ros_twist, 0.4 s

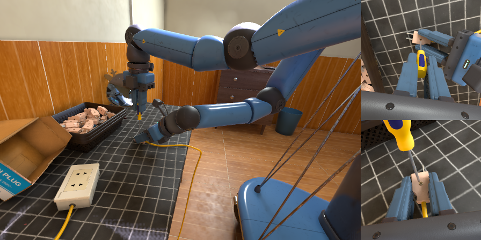R 664 -45 540, 78 -27 -57, -32 -95 1, 25. L 670 -47 658, 0 0 -100, -95 30 0, 15. Camera 450 513 879, 12 -91 -40, -99 -16 7

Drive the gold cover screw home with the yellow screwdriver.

right_twist: {linear: {x: 0.000, y: 0.000, z: 0.000}, angular: {x: 0.00, y: 0.00, z: 0.00}}
right_gripper: {position: 0.000}
left_twist: {linear: {x: 0.001, y: 0.000, z: -0.024}, angular: {x: -0.01, y: 0.00, z: 0.56}}
left_gripper: {position: 0.000}
